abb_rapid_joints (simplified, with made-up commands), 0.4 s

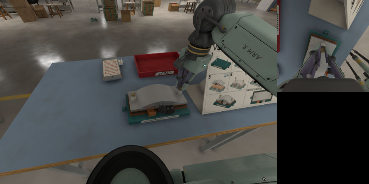R joints 102 108 -63 113 -61 106 -91, 519 -253 973, 0 1 -100, -94 -34 0, 12. Torso joints 557. Base. Head -10 48. Camera 233 -14 1285, 66 -12 -74, -17 -98 0
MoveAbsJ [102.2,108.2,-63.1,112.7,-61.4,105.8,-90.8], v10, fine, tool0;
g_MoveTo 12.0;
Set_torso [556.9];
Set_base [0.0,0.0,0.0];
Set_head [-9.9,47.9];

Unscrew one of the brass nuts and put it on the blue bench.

MoveAbsJ [101.4,107.1,-62.5,112.6,-62.4,106.7,-141.4], v20, fine, tool0;
g_MoveTo 7.9;
